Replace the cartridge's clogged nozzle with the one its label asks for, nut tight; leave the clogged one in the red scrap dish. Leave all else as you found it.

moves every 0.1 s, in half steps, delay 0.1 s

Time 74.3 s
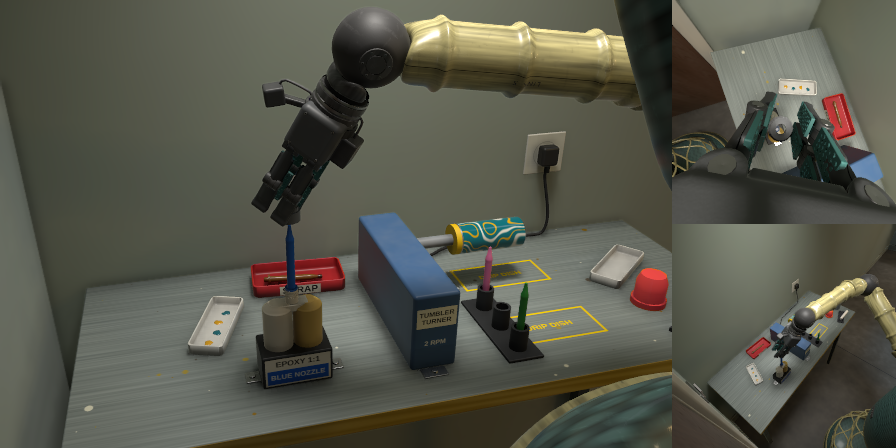C525 R484581451452586518535500594031e630550446

R501540498
R501556498
R501564498
R498566499
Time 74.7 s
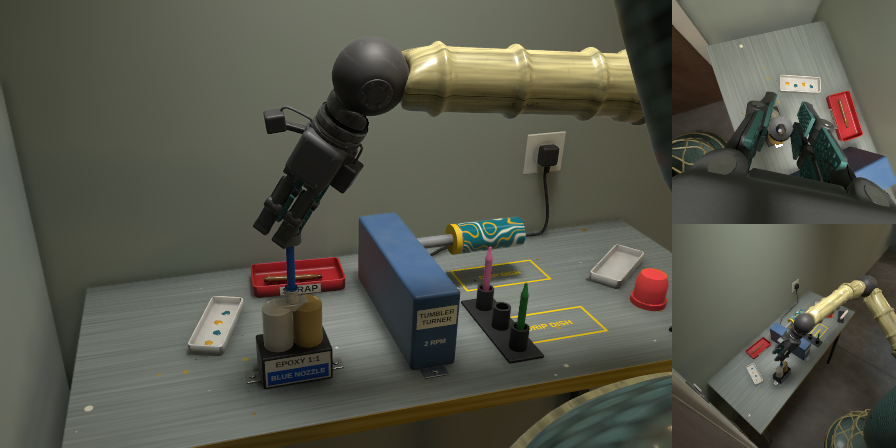C525 R484589451452586518535500594031e630553447

R501566498
R501558498e501530510
R501544498
R500532500
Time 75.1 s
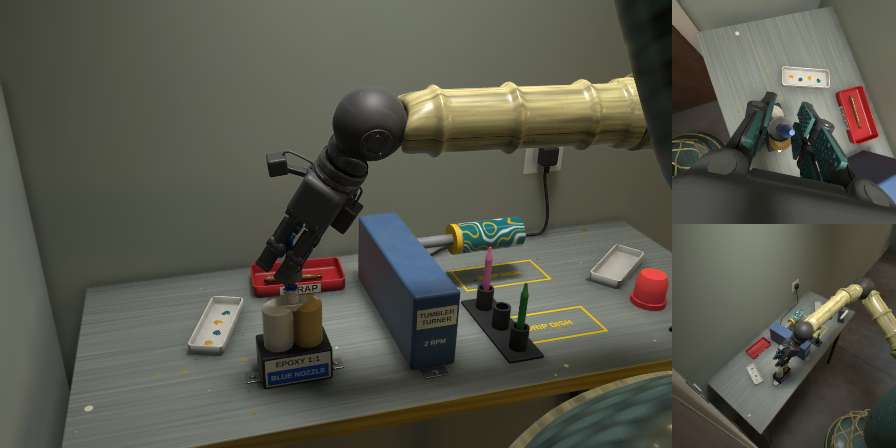C525 R484603451452586518535500594031e631558449

R498520499
R500514500
R500508500
R498504499
